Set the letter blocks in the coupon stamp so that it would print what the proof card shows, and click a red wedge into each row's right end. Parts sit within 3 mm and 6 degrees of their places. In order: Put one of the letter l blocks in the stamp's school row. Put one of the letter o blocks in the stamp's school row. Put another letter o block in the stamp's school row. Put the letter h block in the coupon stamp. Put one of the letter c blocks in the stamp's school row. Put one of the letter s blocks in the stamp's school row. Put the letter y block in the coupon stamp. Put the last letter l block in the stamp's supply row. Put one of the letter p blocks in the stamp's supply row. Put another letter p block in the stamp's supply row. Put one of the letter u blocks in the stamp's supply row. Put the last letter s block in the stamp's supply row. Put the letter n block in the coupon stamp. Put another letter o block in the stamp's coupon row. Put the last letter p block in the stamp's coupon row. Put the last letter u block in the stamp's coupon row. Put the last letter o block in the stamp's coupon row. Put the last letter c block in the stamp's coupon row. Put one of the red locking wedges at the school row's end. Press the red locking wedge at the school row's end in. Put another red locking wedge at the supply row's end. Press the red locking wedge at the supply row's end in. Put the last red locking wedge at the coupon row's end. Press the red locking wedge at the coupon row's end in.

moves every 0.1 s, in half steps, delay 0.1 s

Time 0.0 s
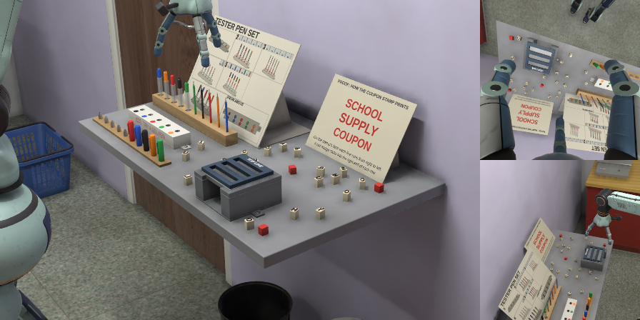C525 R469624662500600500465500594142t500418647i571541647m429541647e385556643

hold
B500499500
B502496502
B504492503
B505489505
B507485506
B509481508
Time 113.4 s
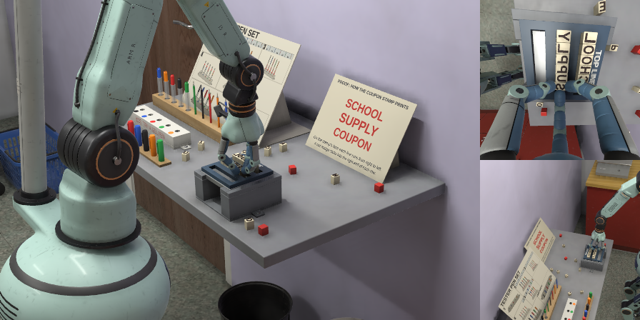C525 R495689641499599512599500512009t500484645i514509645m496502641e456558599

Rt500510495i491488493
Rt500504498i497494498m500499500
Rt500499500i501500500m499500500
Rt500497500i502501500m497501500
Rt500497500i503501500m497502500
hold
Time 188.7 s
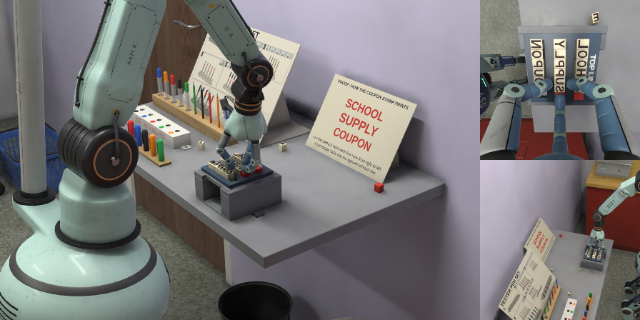C525 R494687643489598517599510508023t500478647i519511646m487507643e458559599

R499510501i501501501m481511509
R499488501500498500500m480512509
R504464502500492500500m478513508
R544458507499478499500m481511505
R591468515497464497500m502499498
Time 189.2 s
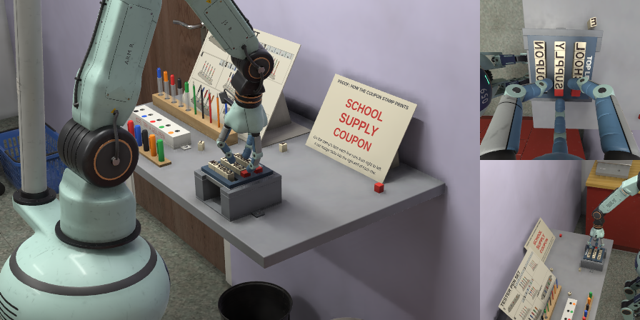C525 R497681644488598515598509516039t500478647i520512647m468519652e456558597

R621482521495450497500m512493496
R628494522495442494500m513492496
R628500522496436493500m508495497
R628500522496432490500
R628502522498428489500t500500499
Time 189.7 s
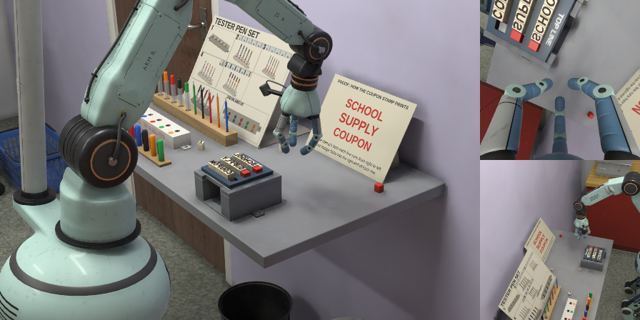C525 R531678649488599504576507565029t500478647i520512647m480511647e476571607

R628504522499428490500
R629508521501428489500
R629512521501430489500
R625524522503436489500
R618540521505440490500
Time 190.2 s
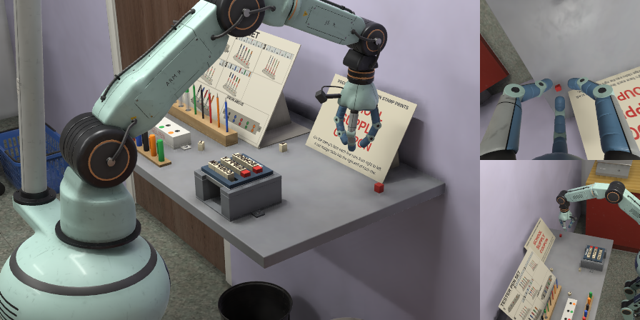C525 R566681654495600499521502598029t500478646i520512647m480511647e496594614

R580566514503450492500
R536586508503462492500
R511578503503474495500
R501556501502488496500
R501530501500496497500
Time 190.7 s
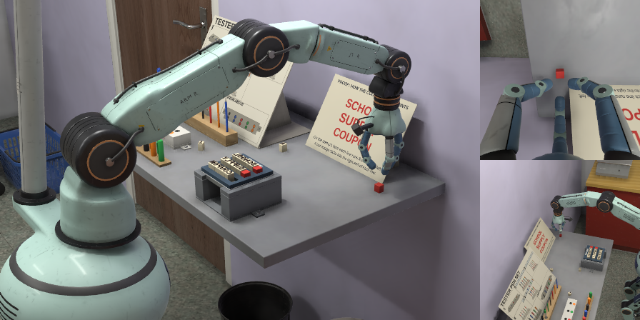C525 R577699656499600500490500599029t500478646i520512647m480511647e504611617

hold
R500502500
hold
R500502500
R501514501
R503530503501498499500
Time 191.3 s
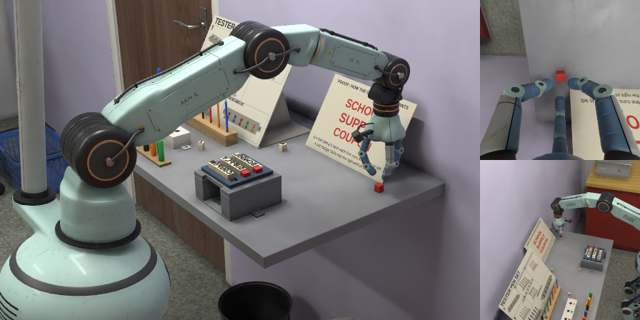C525 R578701656500600500489500599029t500478646i520512647m480511647e505612617

R503534503
R501528501500500500500
R500516500
R500506500
hold
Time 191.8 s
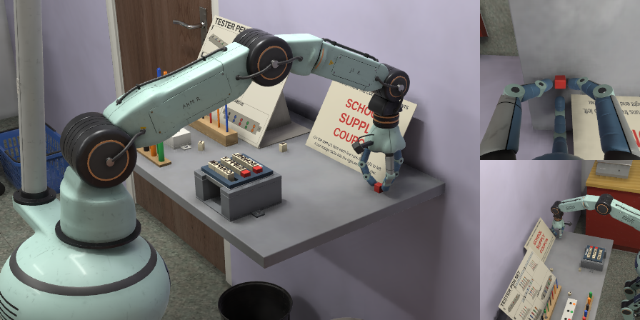C525 R578707656500600500489500599029t500478646i520512647m480511647e506615618

hold
Rt500504501i495497500m505497500
hold
Rt500505500i494497499
Rt500502499m502499499
Rt500507497i492495496m508496496
Rt500511495i487491492m513493493
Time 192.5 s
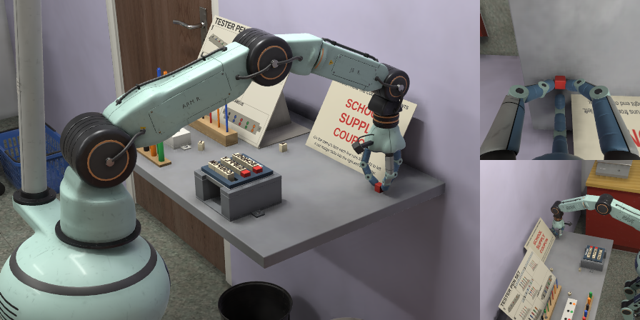C525 R578707656500600500489500599019t500482647i515510647m485508646e506615618

Rt500513493i484489490m515492491
Rt500512494i487488491m510494494
R497490500500502500500i489486492m505497497
R493466498500504500500t500510496i491487494m503498499
R474446491501514501500t500508497i494488495m500500501
